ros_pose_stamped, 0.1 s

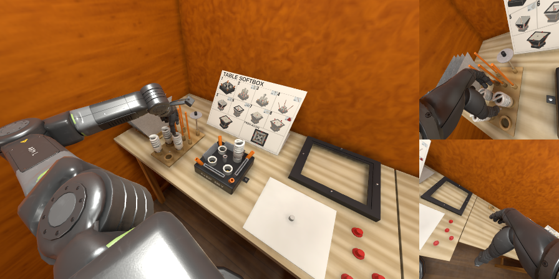R 391 -256 1212, 0 0 -100, 100 0 0, 96, tips 15 -12 123, 21 106 124, 4 106 125, -13 107 122, -28 104 102. L 320 564 957, 0 0 -100, -63 -77 0, 54, tips 15 -12 125, 24 -81 126, 6 -81 125, -10 -40 66, -22 -40 60. Base. Head 46 42. Camera 64 62 1396, 49 53 -69, 72 -69 -2
right_pose: {position: {x: 0.3907, y: -0.2560, z: 1.2123}, orientation: {x: -0.707, y: -0.707, z: 0.000, w: 0.002}}
right_gripper: {position: 0.0960}
right_thumb: {thumb_x: 0.0149, thumb_y: -0.0120, thumb_z: 0.1231}
right_index: {index_x: 0.0211, index_y: 0.1056, index_z: 0.1242}
right_middle: {middle_x: 0.0039, middle_y: 0.1063, middle_z: 0.1253}
right_ring: {ring_x: -0.0126, ring_y: 0.1067, ring_z: 0.1216}
right_little: {little_x: -0.0281, little_y: 0.1044, little_z: 0.1022}
left_pose: {position: {x: 0.3197, y: 0.5636, z: 0.9565}, orientation: {x: -0.942, y: 0.336, z: -0.002, w: 0.000}}
left_gripper: {position: 0.0538}
left_thumb: {thumb_x: 0.0153, thumb_y: -0.0124, thumb_z: 0.1246}
left_index: {index_x: 0.0240, index_y: -0.0809, index_z: 0.1257}
left_middle: {middle_x: 0.0061, middle_y: -0.0814, middle_z: 0.1254}
left_ring: {ring_x: -0.0098, ring_y: -0.0399, ring_z: 0.0659}
left_little: {little_x: -0.0218, little_y: -0.0395, little_z: 0.0595}
base: {forward: 0.0000, left: 0.0000, turn_left: 0.000}
head: {pan: 0.810, tilt: 0.740}

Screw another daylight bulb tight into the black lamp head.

right_pose: {position: {x: 0.3909, y: -0.2559, z: 1.2126}, orientation: {x: -0.707, y: -0.707, z: 0.000, w: 0.002}}
left_pose: {position: {x: 0.3194, y: 0.5645, z: 0.9275}, orientation: {x: -0.951, y: 0.309, z: 0.001, w: 0.001}}
left_gripper: {position: 0.0539}
left_thumb: {thumb_x: 0.0156, thumb_y: -0.0120, thumb_z: 0.1246}
left_index: {index_x: 0.0241, index_y: -0.0811, index_z: 0.1257}
left_middle: {middle_x: 0.0061, middle_y: -0.0815, middle_z: 0.1253}
left_ring: {ring_x: -0.0098, ring_y: -0.0398, ring_z: 0.0659}
left_little: {little_x: -0.0217, little_y: -0.0395, little_z: 0.0596}
base: {forward: -0.0001, left: 0.0001, turn_left: 0.000}
